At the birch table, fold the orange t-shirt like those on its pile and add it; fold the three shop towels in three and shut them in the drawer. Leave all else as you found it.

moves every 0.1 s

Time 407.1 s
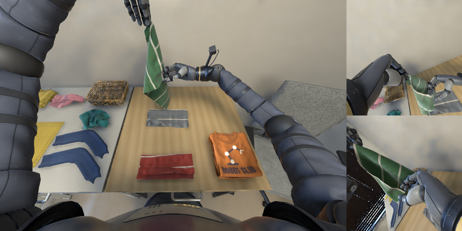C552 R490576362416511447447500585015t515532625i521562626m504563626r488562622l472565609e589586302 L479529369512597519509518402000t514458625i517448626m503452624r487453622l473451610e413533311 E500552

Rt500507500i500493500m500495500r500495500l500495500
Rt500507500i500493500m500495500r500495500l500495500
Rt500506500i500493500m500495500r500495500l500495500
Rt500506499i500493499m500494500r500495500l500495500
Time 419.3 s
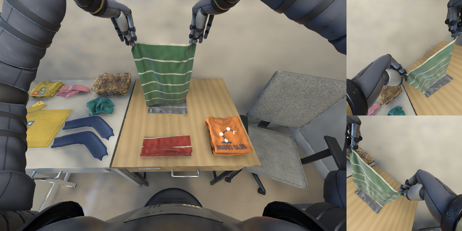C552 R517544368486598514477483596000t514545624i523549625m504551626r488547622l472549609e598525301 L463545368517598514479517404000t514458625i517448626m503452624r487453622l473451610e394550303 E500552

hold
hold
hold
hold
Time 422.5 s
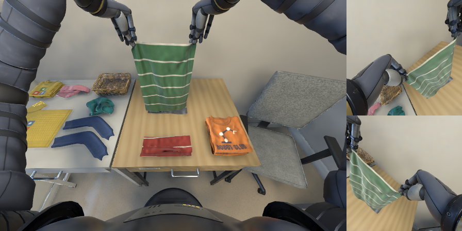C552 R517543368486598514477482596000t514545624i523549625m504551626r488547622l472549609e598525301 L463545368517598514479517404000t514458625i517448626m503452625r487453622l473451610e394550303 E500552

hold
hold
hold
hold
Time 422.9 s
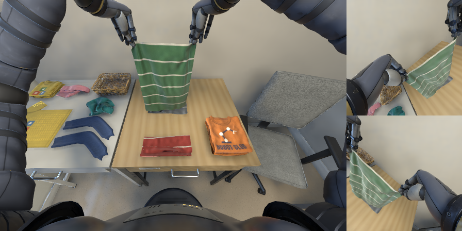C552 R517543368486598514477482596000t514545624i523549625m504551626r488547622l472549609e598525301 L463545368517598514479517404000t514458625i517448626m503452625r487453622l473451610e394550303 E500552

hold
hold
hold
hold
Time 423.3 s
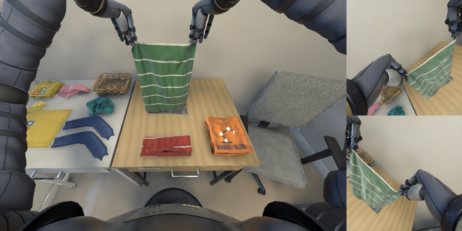C552 R517543368486598514477482596000t514545624i523549625m504551626r488547622l472549609e598525301 L463545368517598514479517404000t514458625i517448626m503452625r487453622l473451610e394550303 E500552

hold
hold
hold
R500503498 L500503498
R500507497 L500507497
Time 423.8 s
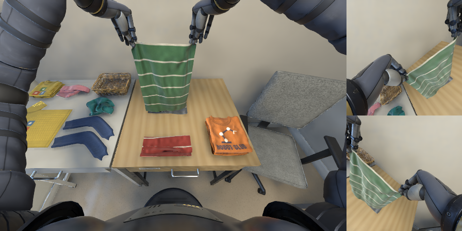C552 R517544368486598515477482596000t514545624i523549625m504551626r488547622l472549609e598525301 L463545367517598514479517404000t514458625i517448626m503452625r487453622l473451610e394550303 E500552

R500510495 L499510495
R500512494 L499512493
R500514493 L500513492
R500514492 L500514492
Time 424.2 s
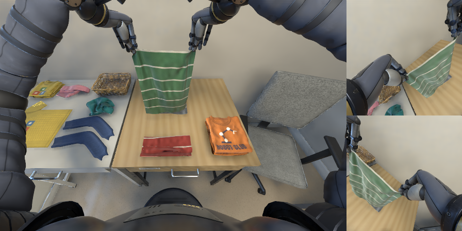C552 R517549365486598515477482596000t514545624i523549625m504551626r488547622l472549609e600528301 L463551365517598514479518404000t514458625i517448626m503452624r487453622l473451610e392553301 E500552

R501513492 L500514492
R501513492 L500514492499500500500
R500513491499500500500 L500513491
R500513491498500500500 L500512491498500500500
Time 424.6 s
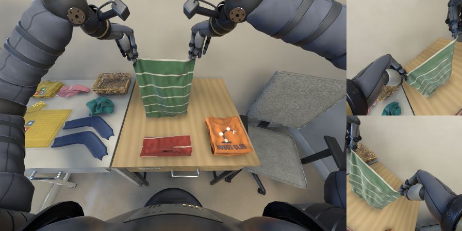C552 R517555362486598514477483596000t514545624i523549625m504551626r488547622l472549609e603531300 L463557361517598513479517404000t514458625i517448626m503452625r487453622l473451610e389557299 E500552

R500512490498500499500 L501511490498500500500
R500511490498500499500 L501512490498500501500
R500511489498500499500 L500512490498500501500
R500512489498500499500e504500497 L500511489498500500500
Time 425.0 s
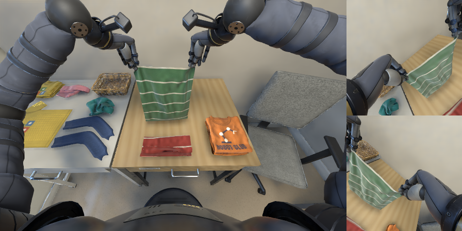C552 R517561357487598511477486596000t514545624i523549625m504551626r488547622l472549609e604532299 L463562357516598511479514403000t514457625i517448626m503452625r487453622l473451610e387559297 E500552

R500511489498500500500 L500511489498500500500
R500510489 L500511489498500500500
R501511489498500500500 L500511489498500501500
R501511489498500499500 L500511489498500501500
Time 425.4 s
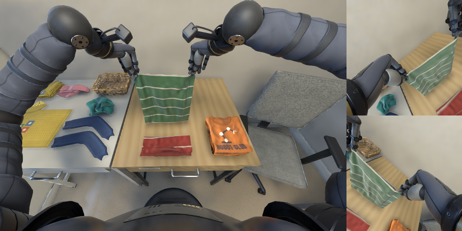C552 R518566352487599509477488597000t514545624i523549625m504551626r488547622l472549609e606533298 L463567352516598508479511403000t514457625i517448626m503452625r487453622l473451610e385561295 E500552

R500511489498500499500 L501511489
R500511489 L500511489498501500500
R500511489498500500500 L500511489498500500500
R500511489498500500500 L500511489498500501500
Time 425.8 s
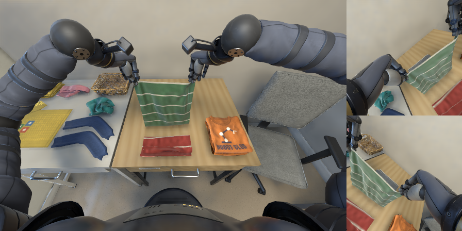C552 R518571347488599506477491597000t514545624i523549625m504551626r488547622l472549609e607535298 L464572347516599505479509403000t514457625i517448626m503452625r487453622l473451610e384563293 E500552

R500511489498500499500 L501510488498500501500
R500511489498500499500 L501510488498500500500
R500510489498500499500 L500511489497500500500
R500510488498500499500 L500511489e496500495
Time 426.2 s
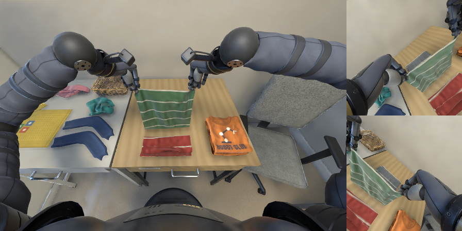C552 R518576342489599503476494597000t514545624i523549625m504551626r488547622l472549609e608536298 L464577341515599502479505402000t514457625i517448626m503452625r487453622l473451610e382565291 E500552

R500510488498500500500 L500510489498500501500
R500511488497500500500 L500510489498501501500
R500511489497500499500 L501510488497500500500
R500510489 L501510489497500500500
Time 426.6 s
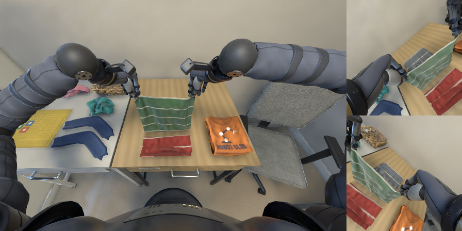C552 R518580337489599500477498597000t514545624i523549625m504551626r488547622l472549609e608538297 L464582336514599499479502402000t514457625i517448626m503452625r487453622l473451610e380566289 E500552

R500508491498500500500e501500499 L500508491
R501506493498500500500e500499499 L500506493499500501500
Re501499499
hold
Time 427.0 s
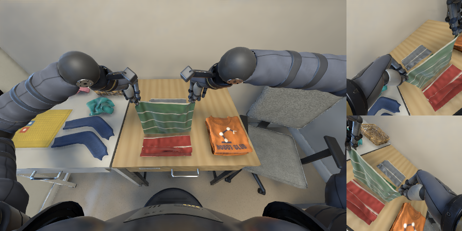C552 R518583334490599498476500597000t514545624i523549625m504551626r488547622l472549609e609538297 L464585333513599497479500402000t514457625i517448626m503452625r487453622l473451610e380567288 E500552

hold
hold
hold
hold
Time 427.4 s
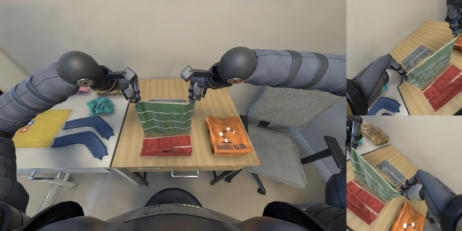C552 R518583334490599498476500597000t514545624i523549625m504551626r488547622l472549609e609538297 L464585333513599497479500402000t514457625i517448626m503452625r487453622l473451610e380567288 E500552

hold
hold
hold
hold
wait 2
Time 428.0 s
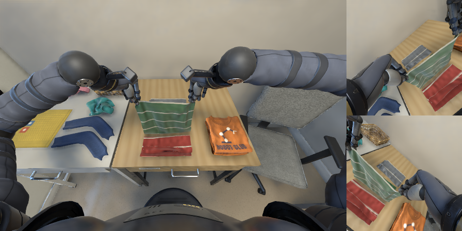C552 R518583334490599498476500597000t514545624i523549625m504551626r488547622l472549609e609538297 L464585333513599497479500402000t514457625i517448626m503452625r487453622l473451610e380567288 E500552

R500501503 L500500502
R499501507 L500501504
R499502512 L500503508
R500504514 L500504510500500499500
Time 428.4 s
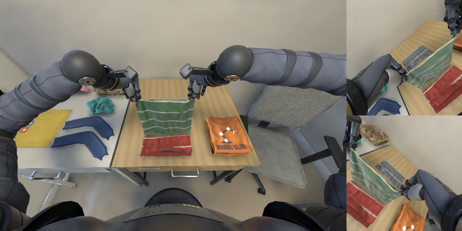C552 R518584338490599498476500597000t514545624i523549625m504551626r488547622l472549609e608539298 L464585336513599497479500402000t514457625i517448626m503452625r487453622l473451610e380567289 E500552

R500506515 L500505511
R500506515 L500506511
R500507514501499500500 L500508510501500500500
R500508513502499500500 L499509510502500500500
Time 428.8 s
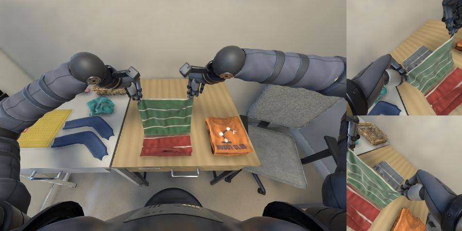C552 R518587344490599498475499597000t514545624i523549625m504551626r488547622l472549609e607541299 L464589341514599498479501402000t514457625i517448626m503452625r487453622l473451610e381569289 E500552

R500510511502500500500 L500510510503500499500
R500511511502500501500 L500511510
R500512510502500501500 L499511510502500500500
R500512510503501500500 L500512509503500500500
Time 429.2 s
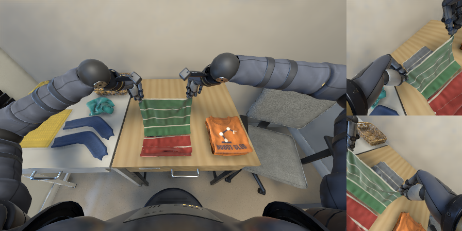C552 R518592349489599501476496597000t514545624i523549625m504551626r488547622l472549609e607544300 L464594345515599501479504402000t514457625i517448626m503452625r487453622l473451610e381571288 E500552

R500512510503501500500 L500512509
R500512509502500501500e499504501 L500512509502500499500
R500512509502500501500 L500512509502500499500
R500512510502500501500 L500512509502500500500
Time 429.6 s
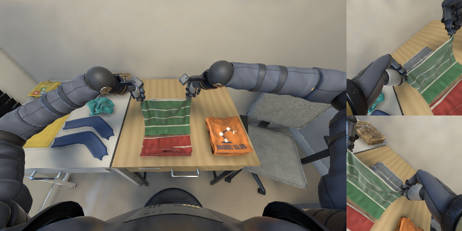C552 R518598354488599504476493597000t514545624i523548625m504551626r488547622l472549609e606547301 L464599350515599504479507402000t514457625i517448626m503452625r487453622l473451610e381574287 E500552

R500513510502500500500 L500513510502500500500
R500513509502500500500 L500513510502500499500
R500512509502500501500 L499512509502500499500
R500512509502500501500 L499512509502500500500
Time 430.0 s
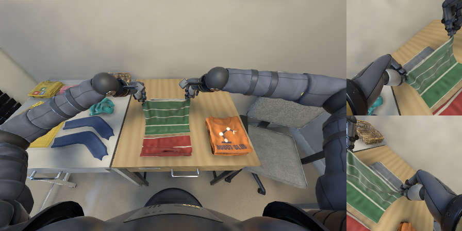C552 R517603358488599507476490597000t514545624i523548625m504551626r488547622l472549609e605551301 L464605354516598507479510403000t514457625i517448626m503452625r487453622l473451610e382577287 E500552

R500512510502500500500 L500512510502500500500
R500512510502500500500 L500512510502500500500
R500512510502500501500 L500512510502500499500
R500511509 L500511510502500499500
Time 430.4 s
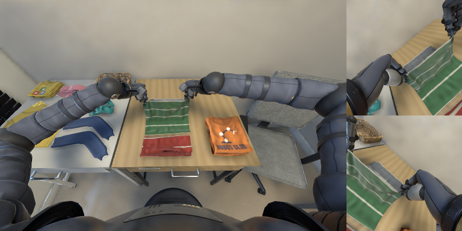C552 R517609363487599510476488596000t514545624i523548625m504551626r488547622l472549609e604554302 L464610359517598509479513403000t514457625i517448626m503452625r487453622l473451610e383580287 E500552

R500509507501500500500 L500509507502500500500
R500506506502500500500 L499507505
R500503503 L500503503
L500501501
